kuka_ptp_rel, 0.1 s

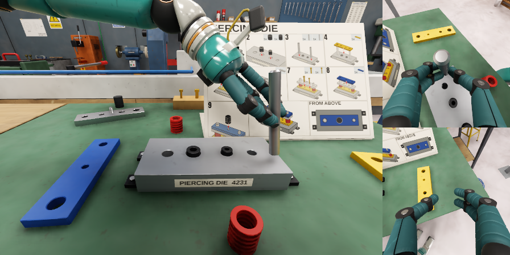R joints 56 71 -41 125 -123 60 -51, 512 -174 977, 60 35 -72, 50 -87 -1, 30, tips 0 -24 146, 12 23 147, -12 23 146. L joints 55 83 -51 123 -71 37 -125, 422 148 960, 22 -72 -65, -96 -29 0, 7, tips 0 11 145, 12 -14 146, -12 -12 146. Torso joints 470. Base. Head 46 26. Camera 172 66 1052, 63 65 -44, 72 -70 0

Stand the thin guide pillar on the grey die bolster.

R: GRIP(30.1)
L: PTP_REL {A1 0.78, A2 0.36, A3 -0.36, A4 0.43, A5 -1.20, A6 0.84, A7 1.34}
L: GRIP(0.0)
